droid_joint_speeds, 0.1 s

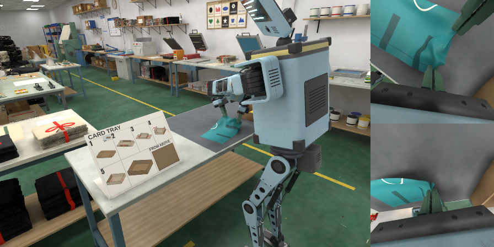R joints 76 12 -79 62 -96 102 45, 451 -89 883, -43 -4 -90, 9 -100 0, 2. L joints 84 -12 -107 80 -114 86 -54, 351 -109 858, 19 16 -97, 47 -88 -5, 3. Torso joints 505. Base. Camera -525 1073 1474, 71 -58 -40, -64 -76 -5

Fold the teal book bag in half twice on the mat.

[0.02, -0.07, 0.01, 0.21, -0.09, -0.14, 0.23, 1.00, 0.27, 0.42, 0.13, 1.17, -0.05, 0.19, 0.57, 1.00, 0.000, 0.000, 0.000, 0.00]
